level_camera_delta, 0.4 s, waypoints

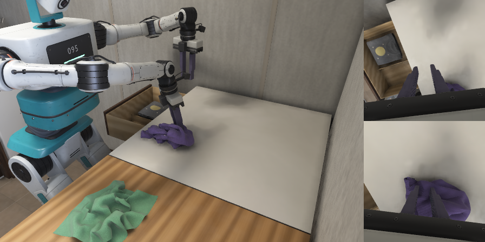R -16 588 957, 19 98 8, 41 0 -91, 30. L 23 449 1162, 0 100 0, 78 0 -63, 35. Base. Camera 1417, 0 51 86, 100 1 0

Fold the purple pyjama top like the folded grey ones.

R500502502500499500492 L501501501499501499500 B499500500
